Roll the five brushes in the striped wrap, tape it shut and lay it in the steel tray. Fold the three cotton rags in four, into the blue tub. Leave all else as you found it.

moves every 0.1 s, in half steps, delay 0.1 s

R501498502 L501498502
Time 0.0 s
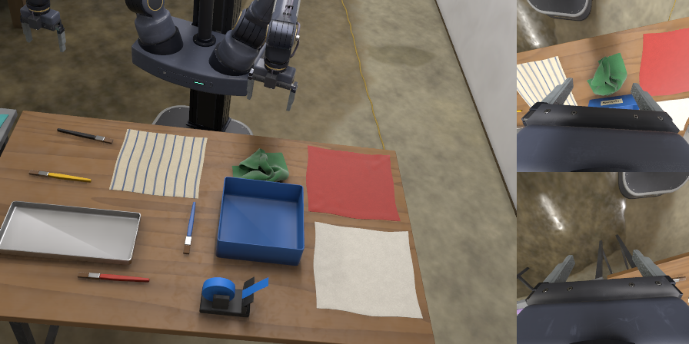C547 R353779633500600500596500471110e388688695 L534759562500600500596500471110e545688639

B504499504
B515496515
B530493529
B543491540
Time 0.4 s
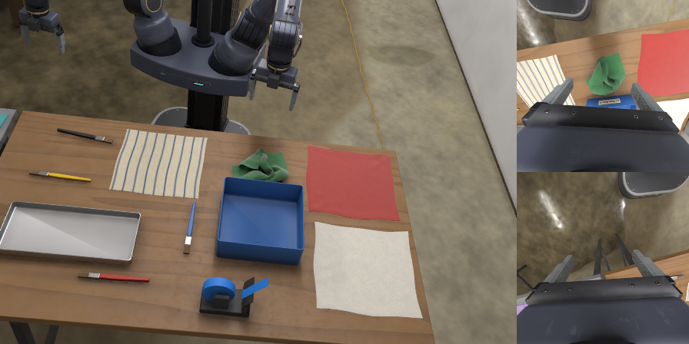C547 R353779618500600500597500477110e385688685 L538759559500600500597500477110e544688636

B552489549
B555488552
B553489551
B549490547
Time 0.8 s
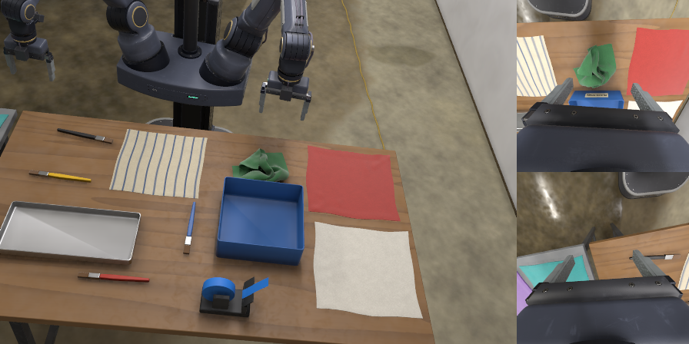C547 R355779583500600500599500490110e377688650 L546759549500600500600500490110e541688626

B539492538
B526494525
B512497511
R500498506 L500498506
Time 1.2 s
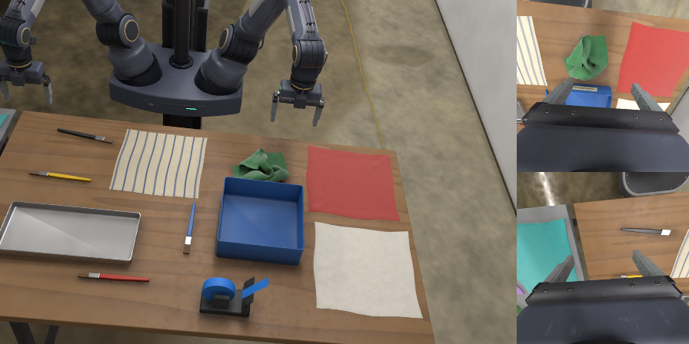C547 R359779562500600501600500498110e376687632 L552759544500600500600500498110e541688621

hold
hold
hold
hold
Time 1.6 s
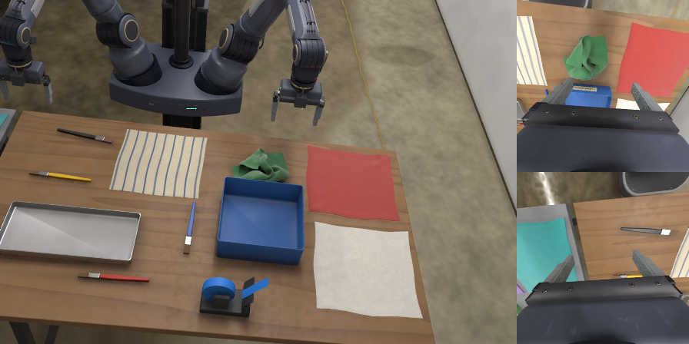C547 R358779563500600500600500498110e376688632 L551759544500600500600500498110e541688621

hold
hold
R504500502500486500493 L492500497497500500493
R507500502500474500487 L484502490496500498487
R513502502500470500500 L472502482496500498500
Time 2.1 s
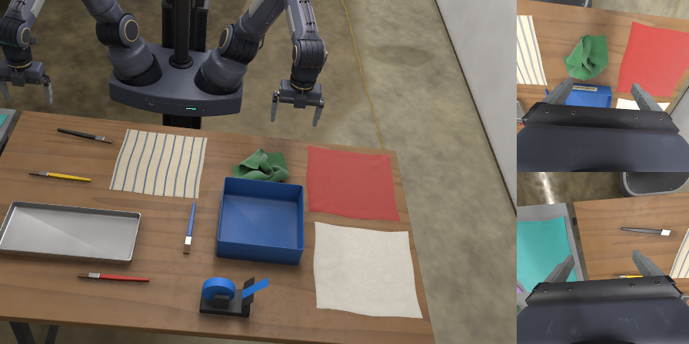C547 R359779563500600500600500505110e376688632 L550759543500600499600500498110e541688621

R520502502500468500485 L458504473496500498480
R527504504500468500500 L443508464496500498500
R529504504500470500493 L437510459496502498493
R535506504500468500500 L427512452494502500500
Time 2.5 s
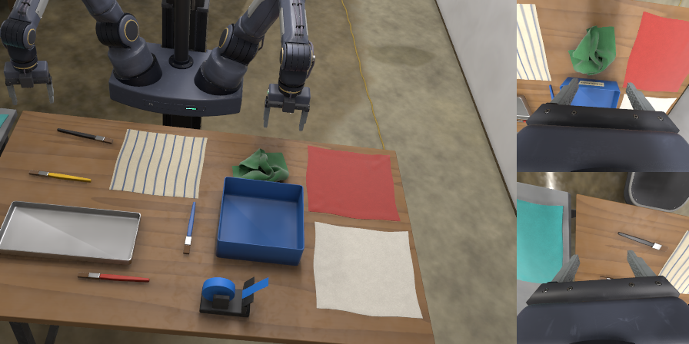C547 R364780563500600500596500528084e376687633 L540761537502600496600498498084e538689615

R537506503499468498494 L422514445494500500494
R542508503499468498500 L414516442
R542508503500470500493 L413516440496500498493
R542510503500470500500 L416518438494500500500
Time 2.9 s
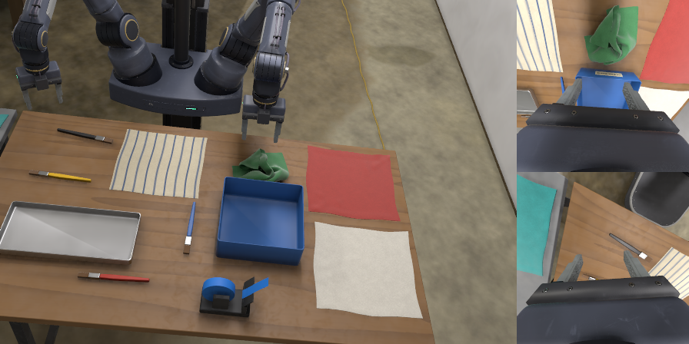C547 R372782564500600500587500550071e377687633 L523764524503600494600497498071e532693603

R544512505500468500493 L414520436494500500493
R544512505500468500500 L418522438494500500500
R544512505500468500494 L421524438494502500494
R539514503499470498500 L431524441494502500500
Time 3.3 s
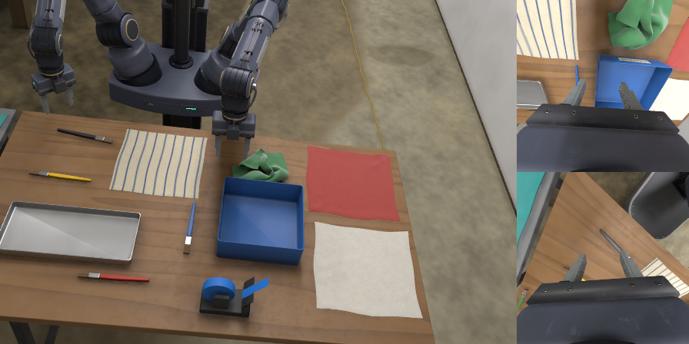C547 R381785564500600500572500570057e377687632 L504769510503599490600496498057e522700589

R537514503499470498493 L439526444493500498493
R534514506500470500500 L449528449
R531518505500470500497 L459532451496500498497
R528526502500470500500 L471546454496500498500
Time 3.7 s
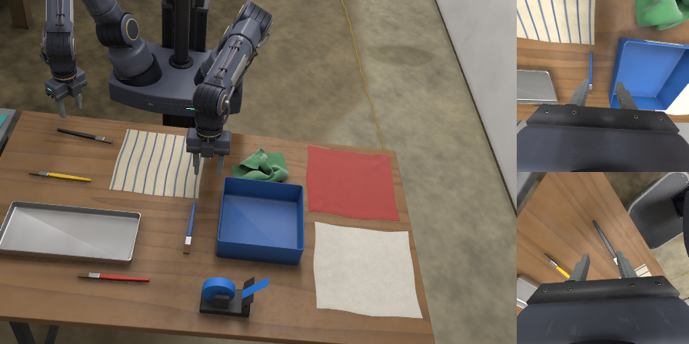C547 R389788565500600500554500584047e377688630 L491775498505599487600495497047e512709578

R527536504500470500496 L477562457496500498496
R525546502500468500500 L481580456495500497500
R524550503500470500497 L483588459495500497497
R518542503499470498500 L488574468496500498500
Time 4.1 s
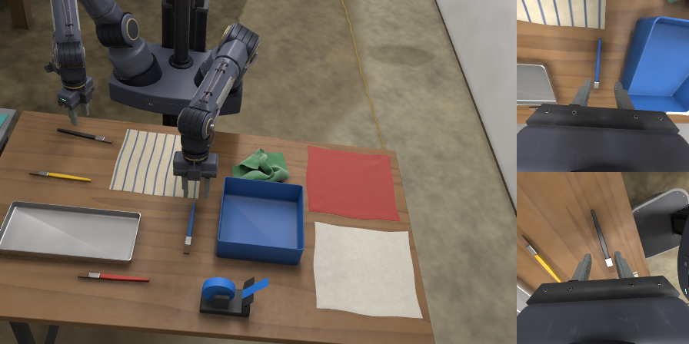C547 R394797565500600500533500594040e376690622 L486790488507599485600493498040e506722569

R513530502499472498500 L493552480496500498500
R505514503500484500500 L498524491
hold
L503498500
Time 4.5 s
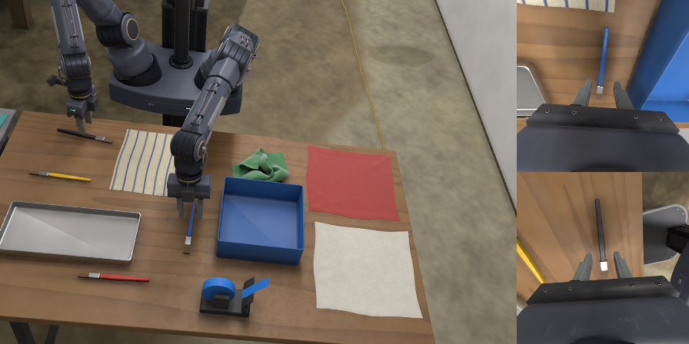C547 R397803565500600500517499598040e375691619 L484800483508598483600491498040e504727567

R501498502
hold
L500498503
R501498502
hold
R503498503
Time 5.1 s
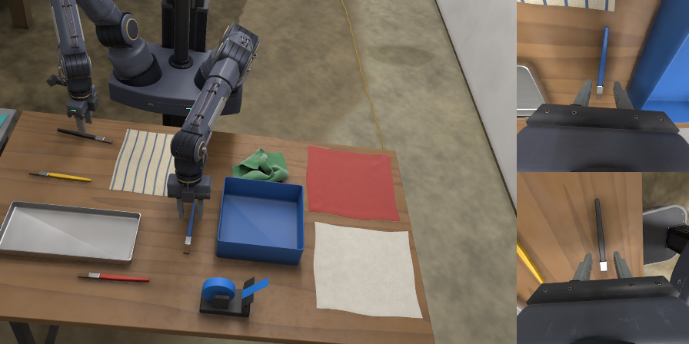C547 R397803565500600501518499598040e375691619 L485800483508598483600492498040e504727567

hold
R501498502
hold
R501504502498500501497 L501506502500500500497
R501512502 L502516499498502501500
R500524500 L500530497500502503500
R500534500 L499542496
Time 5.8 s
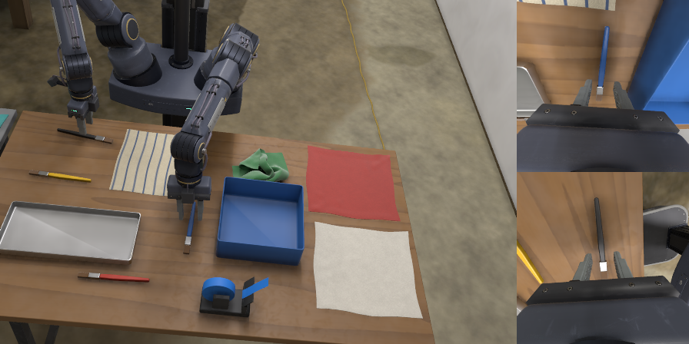C547 R397805565500600500518500598037e375692617 L485803483507598482600492497040e504728566

R502534499500500500495 L499544496500500503494
R502528499 L500534497498502504500
R500518500 L502522499
hold
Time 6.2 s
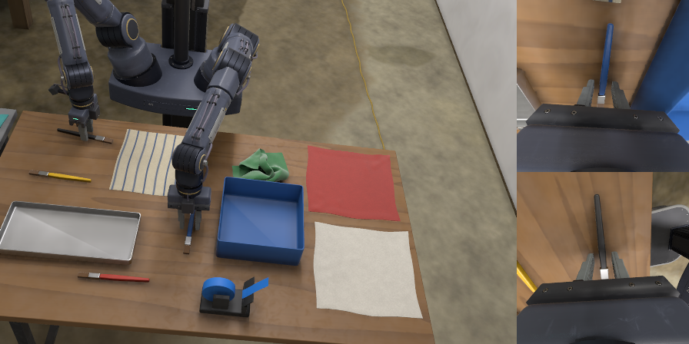C547 R397812565500600500518500598032e374695612 L484811482505598482600494496032e505732564

hold
R501498502500500500495 L500498503500500500495
hold
R501498502500500500495 L500498500500500500495
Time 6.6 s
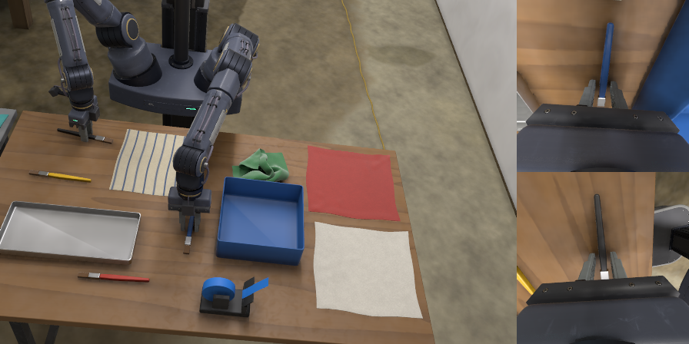C547 R397812565500600500518500598027e374695611 L484812482505598482600494496027e505733564

hold
R501498502500500500495 L501498502500500500495
hold
R501498502500500500495 L501498502500500500495
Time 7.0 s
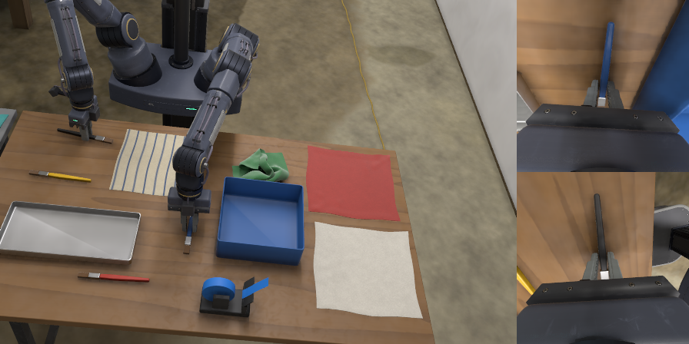C547 R397812565500600500518500598017e374695612 L484812482505598483600494496017e505733564

hold
R500500503500500500496 L500498503500500500496
hold
R501498502500500500496 L501498502500500500496
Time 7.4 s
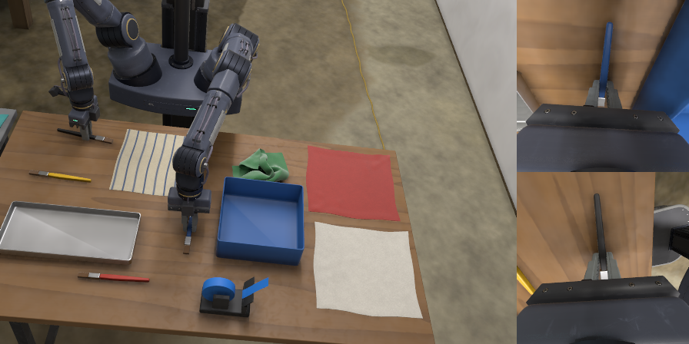C547 R397812565500600500518500598013e374695612 L484812482505598483600494496013e504733564

R501498502500500500504 L501500502500500500504
hold
hold
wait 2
L501498504
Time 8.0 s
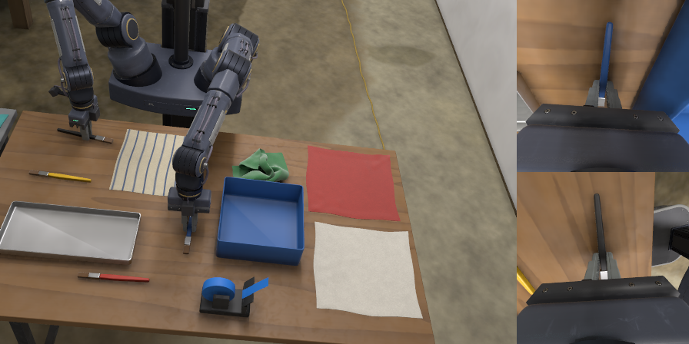C547 R397812565500600501518499598013e374695612 L484812481505598483600494496013e504733564

hold
L503498503
hold
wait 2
R504482499498498501500 L500480506498502501500
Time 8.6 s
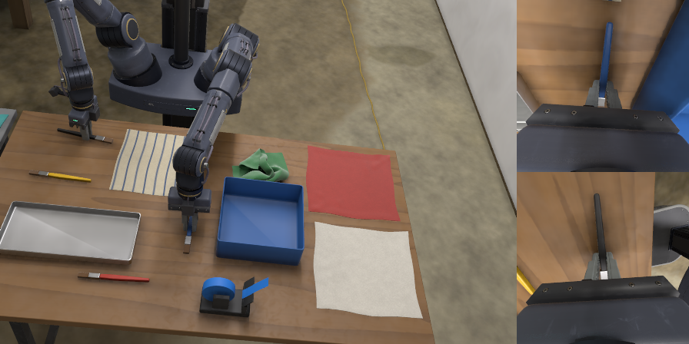C547 R397812565500600501518499598013e374695612 L484812482505598483600494496013e505733564

R509464495 L498458510498504501500
R518454493500498500500 L496442514500506503500
R524454488500496500500 L497442515501508502500
R530466485500496500500 L500452518503514500500
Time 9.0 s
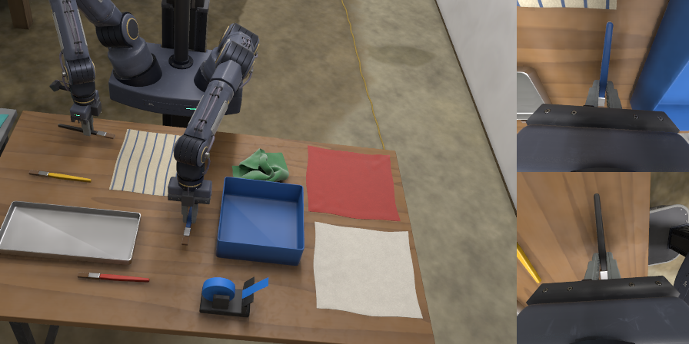C547 R400804563500600500515500599013e376692616 L484802484503598482600496492013e506726567

R535478483499496498500 L501460520501524502500
R544486478500496500500 L504466523501528502500
R552488474500496500500 L506470526501528502500
R558490472 L509472529503528500500
